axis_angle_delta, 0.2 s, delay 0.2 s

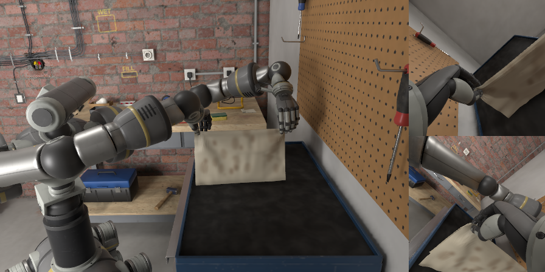R 461 343 183, -16 32 -93, -62 70 35, 0, tips 14 39 101, 17 49 105, 4 47 104, -10 43 102, -23 45 92. L 648 530 183, 13 -10 -99, -70 70 -16, 0, tips 14 -38 101, 18 -49 105, 3 -46 104, -11 -42 102, -23 -44 92. Camera 1143 -222 508, -71 61 -36, 67 74 -5

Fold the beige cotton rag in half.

right position: 0.0 0.2 0.3; rotation: 0.53 0.53 -0.66 0.6; thumb: 0.1 1.2 -0.6; index: 0.0 -1.2 -0.4; middle: 0.0 -0.4 -0.2; ring: 0.0 0.1 0.0; little: 0.0 0.0 0.0
left position: -0.1 0.0 0.3; rotation: -0.73 -0.52 -0.44 0.5; thumb: 0.2 -1.3 -0.6; index: -0.1 1.2 -0.5; middle: 0.1 0.3 -0.1; ring: 0.0 0.0 0.0; little: 0.0 0.0 0.0
